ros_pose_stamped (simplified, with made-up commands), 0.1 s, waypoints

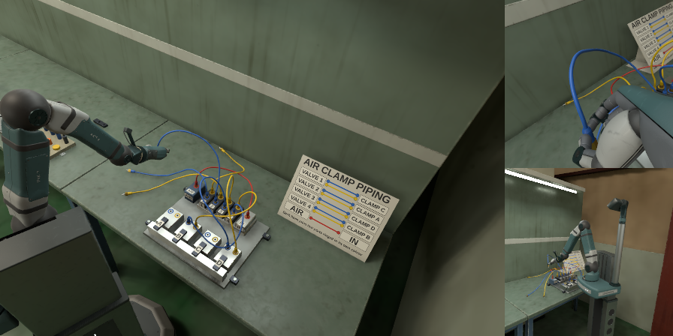R 282 -457 267, 75 -31 -58, -50 -85 -19, 2, tips 19 34 106, 19 56 108, 7 45 63. Base. Camera -699 -116 1156, 54 -48 -70, -60 -80 9
pose: {position: {x: 0.2816, y: -0.4566, z: 0.2667}, orientation: {x: 0.845, y: -0.274, z: 0.457, w: 0.036}}
gripper: {position: 0.0017}
thumb: {thumb_x: 0.0187, thumb_y: 0.0342, thumb_z: 0.1062}
index: {index_x: 0.0185, index_y: 0.0565, index_z: 0.1076}
middle: {middle_x: 0.0068, middle_y: 0.0452, middle_z: 0.0627}
base: {forward: 0.0000, left: 0.0000, turn_left: 0.000}

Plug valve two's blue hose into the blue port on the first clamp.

pose: {position: {x: 0.2672, y: -0.4658, z: 0.2887}, orientation: {x: 0.843, y: -0.208, z: 0.479, w: 0.131}}
gripper: {position: 0.0000}
thumb: {thumb_x: 0.0209, thumb_y: 0.0533, thumb_z: 0.0946}
index: {index_x: 0.0225, index_y: 0.0393, index_z: 0.0960}
middle: {middle_x: 0.0068, middle_y: 0.0452, middle_z: 0.0628}
